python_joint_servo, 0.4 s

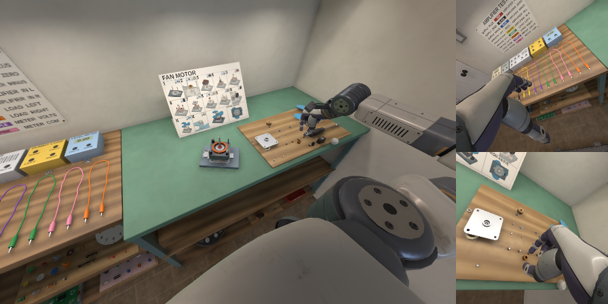R joints 92 119 -92 115 72 -57 30, 338 -610 118, 0 1 -100, 87 -49 -1, 11, tips 15 28 124, 15 65 125, 6 43 74, -10 40 66, -21 39 59. L joints 92 96 -53 127 94 -89 31, 381 400 304, 0 0 -100, -100 0 0, 96, tips 15 12 123, 21 -106 124, 4 -106 125, -13 -107 122, -28 -104 102. Torso joints 619. Base. Camera 115 -47 531, 55 -40 -73, -59 -81 0
right.servo_j([1.612, 2.080, -1.613, 2.009, 1.249, -1.001, 0.527])
right.gripper.move(0.011)
right.move_thumb(0.015, 0.028, 0.124)
right.move_index(0.015, 0.065, 0.125)
right.move_middle(0.006, 0.043, 0.074)
right.move_ring(-0.010, 0.040, 0.066)
right.move_little(-0.021, 0.039, 0.059)
left.servo_j([1.599, 1.683, -0.926, 2.209, 1.641, -1.556, 0.548])
left.gripper.move(0.096)
left.move_thumb(0.015, 0.012, 0.123)
left.move_index(0.021, -0.106, 0.124)
left.move_middle(0.004, -0.106, 0.125)
left.move_ring(-0.013, -0.107, 0.122)
left.move_little(-0.028, -0.104, 0.102)
torso.move(0.619)
base.move(0.000, 0.000, 0.000)

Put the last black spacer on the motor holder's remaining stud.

right.servo_j([1.653, 2.098, -1.752, 1.704, 1.525, -0.825, -0.018])
right.move_index(0.015, 0.066, 0.125)
left.servo_j([1.598, 1.684, -0.926, 2.209, 1.641, -1.555, 0.547])
